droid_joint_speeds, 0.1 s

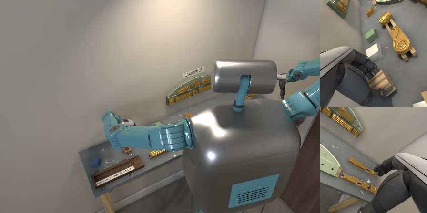R joints 13 133 -33 129 87 -17 40, 370 -431 299, 0 0 -100, 100 0 0, 96, tips 15 -12 123, 21 106 124, 4 106 125. L joints 55 48 -65 47 115 -58 -83, 518 392 30, 0 0 -100, -49 87 0, 30, tips 15 -25 124, 24 -69 125, 6 -69 125. Torso joints 386. Base. Camera -561 404 1151, 75 -14 -65, -23 -97 -4

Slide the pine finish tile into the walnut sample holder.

[0.02, 0.01, -0.01, 0.02, -0.01, 0.00, 0.01, 0.00, 0.000, 0.000, 0.000, 0.000, 0.000, 0.000, 0.000, 0.000, 0.000, -0.28, 0.83, -0.05, 1.56, -0.21, 0.82, 1.27, 0.85, -0.005, 0.036, 0.021, 0.005, -0.019, 0.010, 0.002, -0.019, 0.011, 0.000, 0.000, 0.000, 0.00]
